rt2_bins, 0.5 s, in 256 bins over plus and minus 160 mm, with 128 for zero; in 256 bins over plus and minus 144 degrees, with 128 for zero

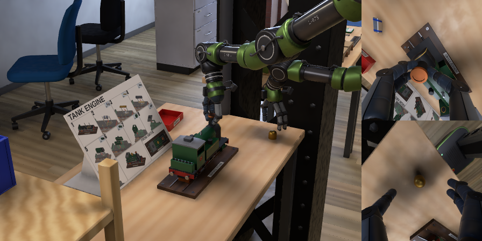R 467 -294 919, -11 8 -99, -78 61 13, 104, tips 0 -61 145, 12 59 147, -12 59 147. L 609 -46 1004, 11 -9 -99, -73 67 -14, 16, tips 0 17 144, 12 -17 146, -12 -16 145. Base. Camera -81 1423 1756, 44 -79 -42, -88 -48 -2

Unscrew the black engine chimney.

0 128 128 128 128 128 128 45 128 128 128 128 128 128 128 128 128 128 126 128 128 128 179 253 128 128 128 128 128 128 128 128 128 128 128 128
